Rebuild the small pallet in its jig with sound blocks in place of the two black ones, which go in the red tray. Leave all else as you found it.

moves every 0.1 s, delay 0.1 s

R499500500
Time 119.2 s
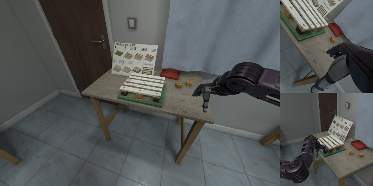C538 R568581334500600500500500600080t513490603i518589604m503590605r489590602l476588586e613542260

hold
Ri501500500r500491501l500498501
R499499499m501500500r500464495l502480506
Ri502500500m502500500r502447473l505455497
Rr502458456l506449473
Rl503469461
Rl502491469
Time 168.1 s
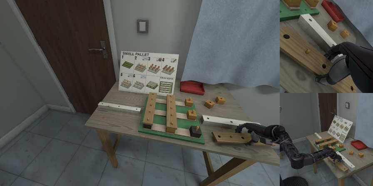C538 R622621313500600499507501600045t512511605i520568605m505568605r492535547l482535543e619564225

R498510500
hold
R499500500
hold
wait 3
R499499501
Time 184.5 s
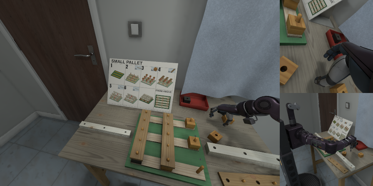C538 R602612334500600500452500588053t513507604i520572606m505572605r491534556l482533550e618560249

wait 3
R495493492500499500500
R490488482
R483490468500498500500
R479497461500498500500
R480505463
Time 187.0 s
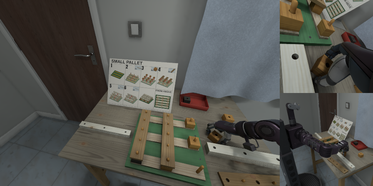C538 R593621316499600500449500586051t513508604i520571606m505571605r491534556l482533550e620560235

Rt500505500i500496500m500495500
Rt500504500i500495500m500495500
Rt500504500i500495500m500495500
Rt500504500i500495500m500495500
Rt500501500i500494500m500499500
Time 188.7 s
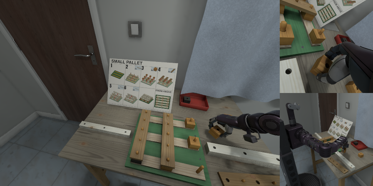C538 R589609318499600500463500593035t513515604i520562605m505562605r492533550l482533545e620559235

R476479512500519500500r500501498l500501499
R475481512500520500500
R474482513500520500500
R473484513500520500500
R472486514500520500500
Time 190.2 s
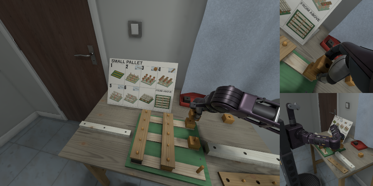C539 R566597330499600500519500598035t513515604i520562605m505562605r492534548l482534544e613558261

B459508500
B448510500
B441512500
B439513500
B440513500
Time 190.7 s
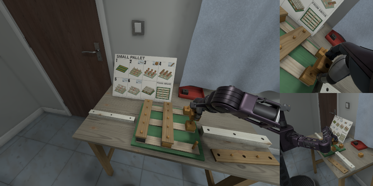C538 R566596330499600501519499598035t513515604i520562605m505562605r492534548l482534544e613558263

B445511500
B455509500
B466506500
B480504500
hold
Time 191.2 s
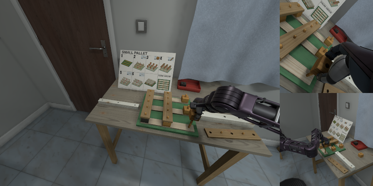C538 R566596331500600501519499598035t513515604i520562605m505562605r492534548l482534544e614558264

hold
hold
hold
hold
hold
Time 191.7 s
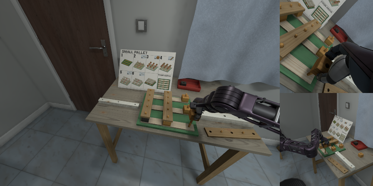C538 R566596330499600501519500598035t513515604i520562605m505562605r492534548l482534544e613558263

hold
R499501500
R500502501
R500506500
R499509500
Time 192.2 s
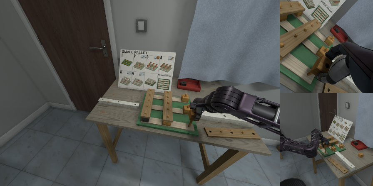C538 R566597330499600501519500598035t513515604i520562605m505562605r492534548l482534544e614558263

R499507499
hold
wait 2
R499500500
R500501501
R500503501
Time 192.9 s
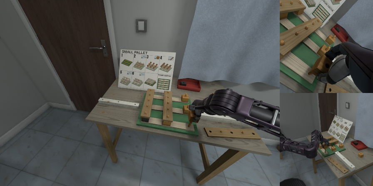C538 R566599330499600501519500598035t513515604i520562605m505562605r492534548l482534544e614559262

R499504500
R499505499e501496499
R499506499
R499505500
R499506500
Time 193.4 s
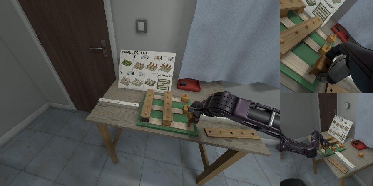C538 R566603331500600501519500598035t513515604i520562605m505562605r492534548l482534544e614559262

R499505500
R499506499
R499506499
R499506499
R499505500
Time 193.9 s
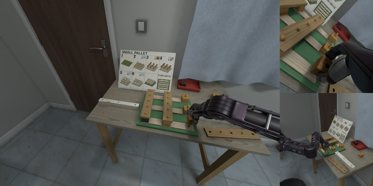C538 R566606331500600501519500598035t513515604i520562605m505562605r492534548l482534544e614560262

R499505500
R499505500
R499505500
R499505500
R500506499
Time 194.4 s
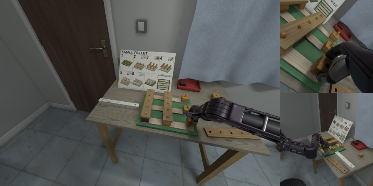C538 R566609331499600501519500598035t513515604i520562605m505562605r492534548l482534544e613561263

R500506499
R499505499
R499505500
R499506500
R499506500
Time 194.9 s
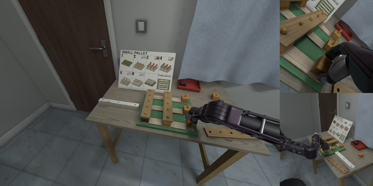C538 R566612331500600501519499598035t513515604i520562605m505562605r492534548l482534544e613562263

R499506499
R499505499
R500505499
R500505500
R499506500
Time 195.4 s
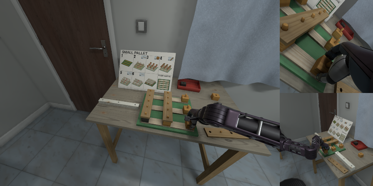C538 R566615331499600501519500598035t513515604i520562605m505562605r492534548l482534544e613563262

R499504500
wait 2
Rt501511498i499494499m500495499
Rt499500500i500499500m500499500
Rt500498500i500502500m500502500
Rt500496500i500504500m500504500
Rt500491500i500511500m500511500r500500502l500500501
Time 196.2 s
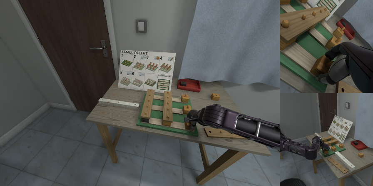C538 R566616331499600501519500598039t513512604i520564605m505564605r492534548l482534544e613564263

R499498499t500490500i500511500m500512500r500498502l500499503
R499492499t500494500m500508500r500500504
R499483500r500500503l500499504
R499469500
R501458499r500500502l500501502
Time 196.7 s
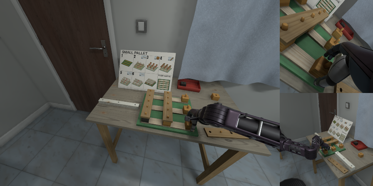C538 R566612331500600501519500598059t513503604i520575605m505575605r492533552l482532548e614562262

R515462497500499500500l501500501
R531474495499498500500r500500502l501500501
R544492494499497500500
R549506494500496500500l500500501
R550515493500496500500r500500501
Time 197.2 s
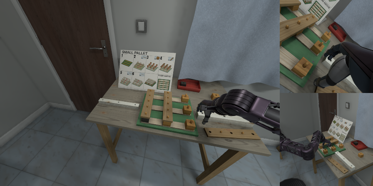C538 R579599329499600500516500599059t513503604i520575605m505575605r492533554l482533550e618559250

R550519493500496500500
R548521493500497499500
R547523493500497499500
R546526493500496499500e501503483
R544526494501496500500e501504488
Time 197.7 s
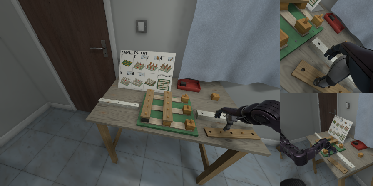C538 R604610326499600499510501600059t513503604i520575605m505575605r492533555l482533550e620559237

R537525495e500503493
R528522496500499499500e500502499
R515514497
R505505499
hold
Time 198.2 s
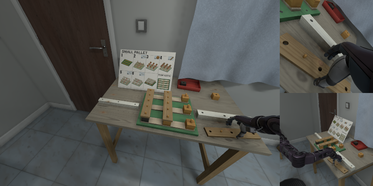C538 R619619324500600500506500600059t513503604i520575605m505575605r492533555l482533550e620559235

hold
R498503500500499500500
R498507499
R498511499
R499512499
R499508500
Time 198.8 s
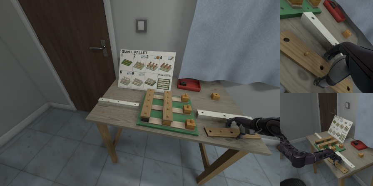C538 R619622323500600500505500600059t513503604i520575605m505575605r492533555l482533550e620560236

R499503500
hold
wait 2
Rt500505500i500495500m500495500
hold
Rt500505500i500495500m500495500
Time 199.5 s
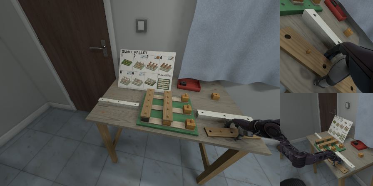C538 R619624323500600500505500600054t513506605i520573605m505573606r492533555l482533550e620560236

Rt500505500i500495500m500495500
Rt500504500i500495500m500495500
Rt499500500i499500500m500499500
Rt500508500i500497500m500497499r500501499l500500499
Rt501517498i499493499m500493498r500500498l500500498
Rt502523496i499490499m500490497r500500497l501500498
Rl501501498
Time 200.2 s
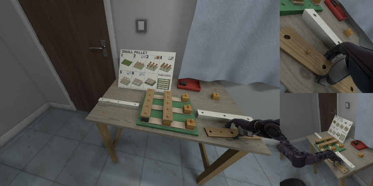C538 R619624323500600500505500600045t513510605i520568605m505568605r492534554l482533549e620560236

R499494500t501522496i500488499m500488498r500500498l501501498
R499484500r500500498l500500498
R496473502501498500500r500500498l500500498
R492466505501496500500
R488468508500491500500r500500498l500500498
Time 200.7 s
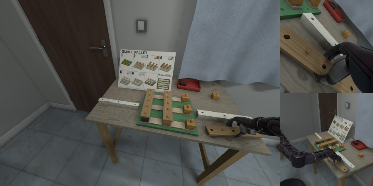C538 R618617324500600501504499600044t513511605i521568606m506568606r492533551l482533546e620559235

R483475511500486500500
R480483513500482500500
R478486515500480500500t502522496r500501499l500501499
R478487515500480500500
R477488515500480500500
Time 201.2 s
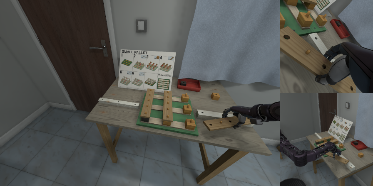C538 R609606330500600500477500597044t513511605i521568606m506568606r492534548l482534544e619559242

R477488515500480500500r499501499l500501499
R477489515500480500500
R477490515500480500500
R477491515500480500500
R477491515500480500500r500501499
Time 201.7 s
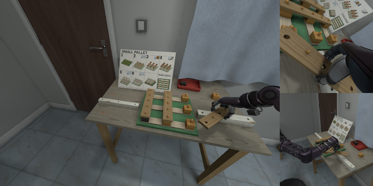C538 R598601337500600500445500583044t513511605i521568606m506568606r491535547l482535543e616560255

R476491515500480500500
R476492515500480500500e489497529
R476493515500481500500
R476493515500480500500
R476494515500480500500
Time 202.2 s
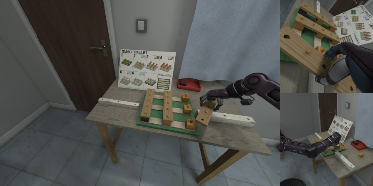C538 R587597345500600500420500559044t513511605i521568606m506568606r491536547l482535543e610560269

R476495516500480499500e480496532
R476496516500481499500e478492532
R476498516500481500500
R475503515500483500500
R479509512500487500500
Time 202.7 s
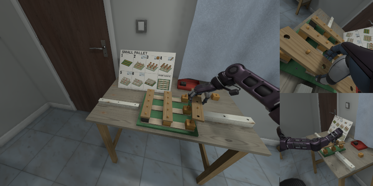C538 R575597353500600500404500529044t513511605i521568606m506568606r491536547l482535543e598559285

R488515507
R496516501
hold
hold
Re499489501
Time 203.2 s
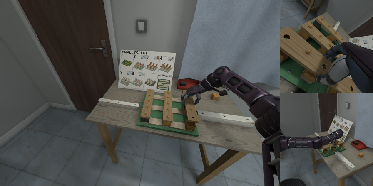C538 R571603356500600500402500521044t513511605i521568606m506568606r491536547l482535543e595560288

Re499489501
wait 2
R499499499500499500500
R499500499
R500502499
R500503499e500498501
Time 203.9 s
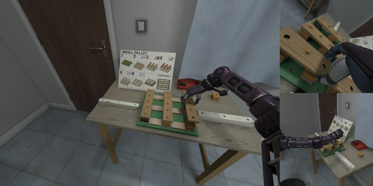C538 R571603356500600500402500520044t513511605i521568606m506568606r491536547l482535543e595560288

R500504499e500497501
R499504499e500497501
R499505499t503522496i498489498m499489497e501498498
R499505499
R499504499
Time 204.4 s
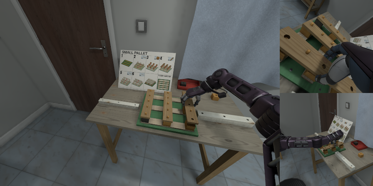C538 R572606356500600500402500520044t514510605i520568605m505568605r491536547l482535543e595559288

R499504499
R499504499
R499505499
R499505499
R499505499
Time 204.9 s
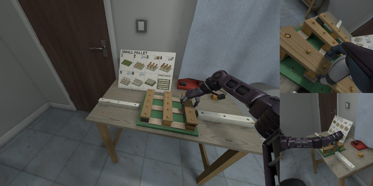C538 R572609356500600500402500520044t514510605i520568605m505568605r491536547l482535543e595560288

R499504499
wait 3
Rt501512499i500494500m500494499
Rt500499500i500499500m500499500
Rt500498500i500502500m500502500
Rt500496500i500504500m500504500
Rt500494500i500508500m500508500r500500501l500500501
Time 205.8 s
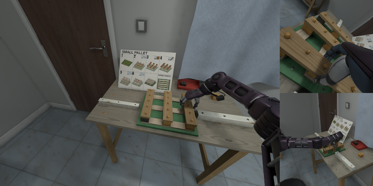C538 R572610356500600500402500520050t514507605i520570605m505570605r491536547l482535543e595561288

R499497499i500506500m500506500r500498505l501498503
R499488499t499497500i500503500r500499504l500498504
R497476500t499500500r500498504l500499502
R484468502r500500504l501499502
R468465505r500500504l501499502e492480506
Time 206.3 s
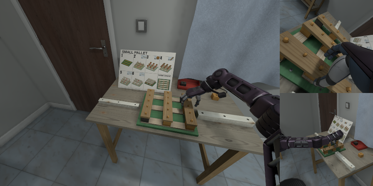C538 R570602356500600500402500520060t513503605i520576605m505576605r492533552l482533546e595558289

R456467508l501499502
R451472509
R448478509l500500501
R448482509
R446485510
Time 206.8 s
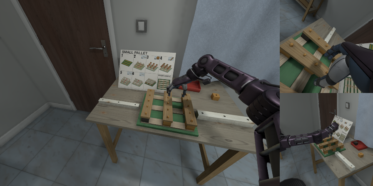C538 R546590361500600499402501520060t513503605i520576605m505576605r492534555l482532549e586551296

R445490510l500501501e470491516
R445498510
R447505509
R455520508
R465534506
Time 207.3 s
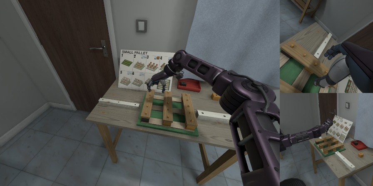C538 R521590366500600499402500520060t513503605i520576605m505576605r492534555l482533550e570550304

R480545503
R492546500e497523502
R499536499e500515500
R500523499e500511499
R499510499
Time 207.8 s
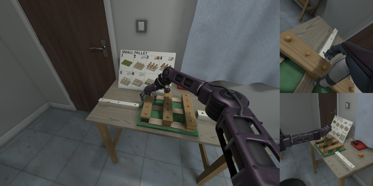C538 R516610367500600499402500520060t513503605i520576605m505576605r492534555l482533550e566560305

hold
hold
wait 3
R500498500
R500498501501500500500
hold
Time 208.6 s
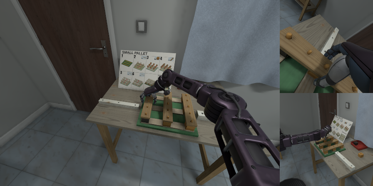C538 R516611367500600500402500520060t513503605i520576605m505576605r492534555l482533550e566561305

hold
R499499499
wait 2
Rt500504500i500496500m500495500
hold
Ri500496500m500495500
Rt500503500i500496500m500495500
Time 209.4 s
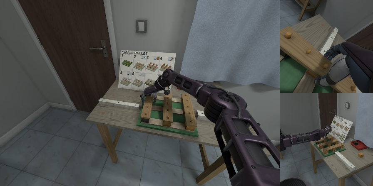C538 R516611368500600500402500520052t513507605i520572605m505571605r492534555l482533550e566561305

Rt500504500i500496500m500495500
Ri500495500m500495500
Rt500499500i500495500m500500499
Rt500504500i500498500m500497499
Rt501513499i500495500m500493499r500500498l500500498
Rt501521497i499491499m500490498
R500495499t501521497i499490499m500490498r500500498l501500498
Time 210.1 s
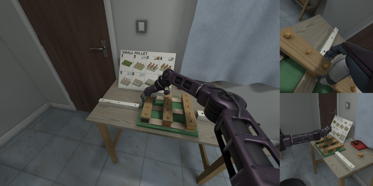C538 R516611368500600500402500520045t513510605i520568606m506568605r492534554l482533548e566561305

R499488499t501522496i499488498m499487497r500500498l501501498
R499475499r500500498
R499462499r500500498l500500498
R493462498500504500500r500500498l500500498
R481476495500509500500e501481498
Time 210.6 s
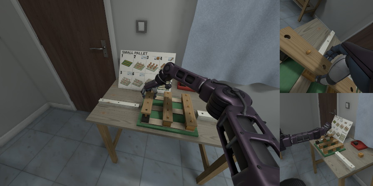C538 R515598367500600501402500522045t513510605i520567605m505567605r492534551l482534546e567555305

R473492494500514500500t502523496r500500498l500500498
R470501493500517500500
R471504493500519500500
R472507493500519500500t501523496r500501498l500501499
R472507493500520500500
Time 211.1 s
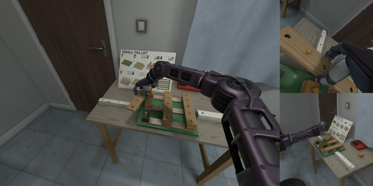C538 R502597365500600500413500549044t513509605i520567605m505567605r492534548l482534544e566547305

R472508493500520500500e484481501
R472508493500520500500e479478501
R472509493500520500500e474479501
R473510493500520500500r499501499e471483501
R473510493500520500500e471491502
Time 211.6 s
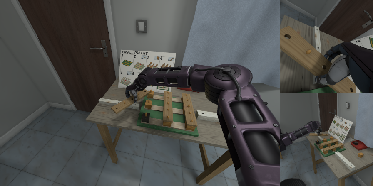C538 R488602362501600500434501575044t513509605i520567605m505567605r492535547l482535543e554538306

R474510493500520500500e471498503
R473511493500520500500e472505503
R473512494501520500500e471511504
R473511494501520500500e472514503
R474511494501520501500e471517503
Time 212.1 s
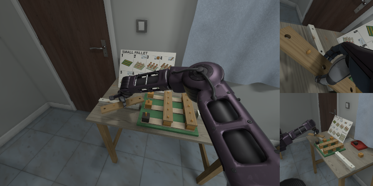C538 R475608359501600500463500593044t513509605i520567605m505567605r491536547l482535543e540541307

R474512493500520501500e469520502
R474514493500519500500e470524500
R474517493500516500500e470529499
R480523495500512500500e476536499
R489528497
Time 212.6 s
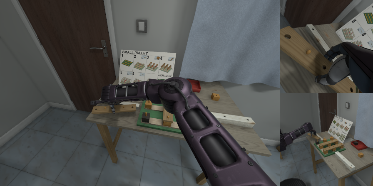C538 R463616356500600500492500600044t513509605i520567605m505567605r491536547l482535543e526554307

R497527498
R501520499e502525500
R501511499e504520500
Re503511500
hold
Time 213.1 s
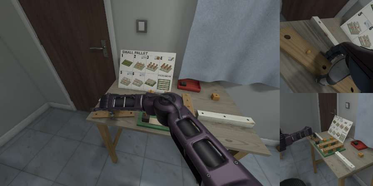C538 R462625356500600500494500600044t513509605i520567605m505566605r491536547l482535543e526564307

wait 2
R500500499t500512499i500495500m500494499
Rt500501500i500500501m500499500e501504500
Rt500498500i500502500m500502500
Rt500496500i500504500m500504500
Rt500495500i500506499m500506500r500500501l500500501
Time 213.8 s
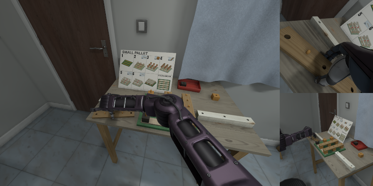C538 R463625356500600500494500600050t513507605i520569606m505569605r491536547l482535543e526566307

R499498499i500506500m500507500r500499505l501498502
R499488499t500499500r500499504l500499504e501499501
R501477499t500501500i500501500l500499503e506496502
R511465496501502500500i500499500m500499500r501498503
R522458493501504500500l500500501
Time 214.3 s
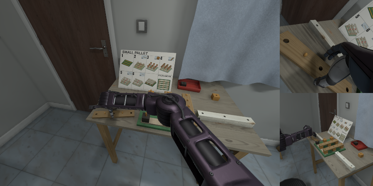C538 R464617356500600500494500600058t513504605i520574605m505575605r491534552l481533547e529563308

R531455490500505500500r500499503l501500501
R535457489499506500500r500501503l501500503e532450500
R538461488499506499500e530439495
R541462487500507499500r500501501e530437489
R542466486499507500500e531444484
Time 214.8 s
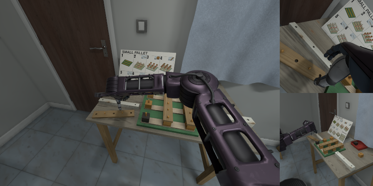C538 R481597351500600501504499600057t513504605i520574606m505574605r492534556l482533550e545540307

R545469486499507500500e532450480
R547475485499507500500e533458478
R549484485499507499500e536471480
R545504486499507499500e534489487
R538525488499506499500e527506495
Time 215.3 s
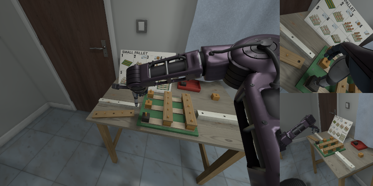C538 R504588344500600501516499599057t513504605i520574606m505574605r492534556l482533550e562523298

R523543492499504500500e514520505
R510550496499503500500e502526511
R501548498e495527513
R499542499e492526512
R499530499e495519508
